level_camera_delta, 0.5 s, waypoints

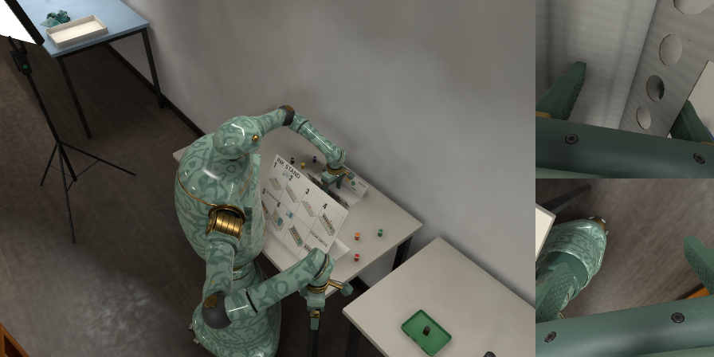R 99 1219 712, 0 100 0, -10 0 -100, 110. L 246 1527 1488, -2 100 -3, -77 -3 -64, 74. Base. Camera 1541, -2 70 72, 100 3 0

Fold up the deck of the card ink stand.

R501500500500500500500 L505508505501500500489 B500500500
